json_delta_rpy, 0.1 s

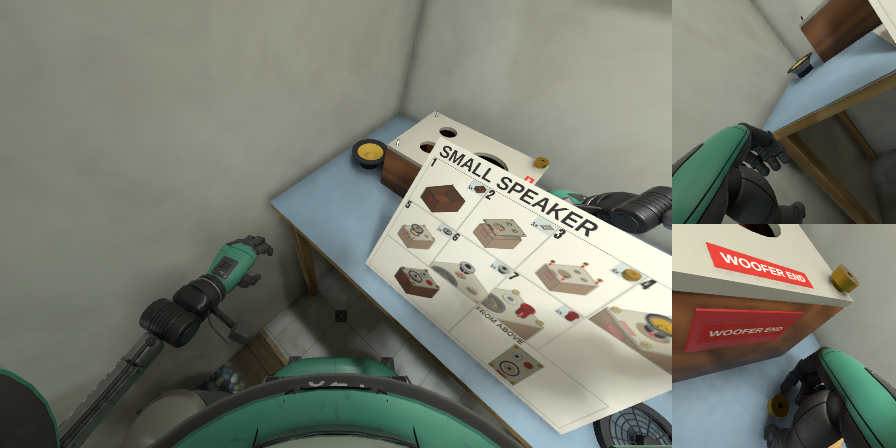R 461 -492 18, 0 0 -100, 99 -12 0, 25, tips 14 19 124, 15 74 126, 6 44 74, -10 40 66, -21 39 59. L 369 166 -6, 39 -15 -91, -84 35 -41, 46, tips 15 -17 124, 21 -77 125, 4 -77 125, -13 -77 121, -27 -79 109. Base. Head 0 50. Camera 122 -10 528, 56 1 -83, 0 -100 -1

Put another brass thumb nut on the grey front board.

{"right": {"position": {"x": 0.3, "y": 0.2, "z": -0.8}, "grip": 0.22, "thumb": {"thumb_x": 0.9, "thumb_y": 3.9, "thumb_z": 0.0}, "index": {"index_x": 0.1, "index_y": -3.5, "index_z": 0.0}}, "left": {"grip": 0.48}}
